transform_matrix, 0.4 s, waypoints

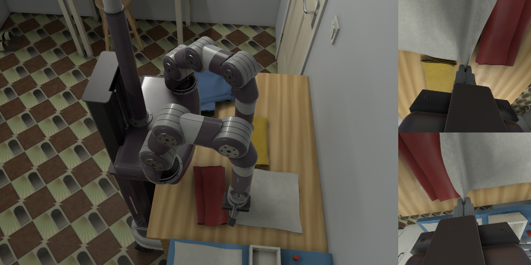R 313 -225 906, -3 0 -100, 100 4 -3, 6. L 309 0 904, -2 1 -100, -100 -3 2, 4. Base. Camera 262 -719 2140, -8 56 -83, 99 14 -1
right matrix: -0.037 0.999 -0.033 0.313 0.999 0.037 0.002 -0.225 0.003 -0.033 -0.999 0.906; gripper: 0.006
left matrix: 0.034 -0.999 -0.019 0.309 -0.999 -0.034 0.006 0.000 -0.007 0.018 -1.000 0.904; gripper: 0.004
base: 0.000 0.000 0.000

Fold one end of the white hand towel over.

right matrix: -0.037 0.991 -0.132 0.368 0.999 0.036 -0.010 -0.224 -0.005 -0.132 -0.991 0.896; gripper: 0.007
left matrix: 0.037 -0.991 -0.127 0.364 -0.999 -0.037 -0.001 0.002 -0.004 0.127 -0.992 0.894; gripper: 0.000
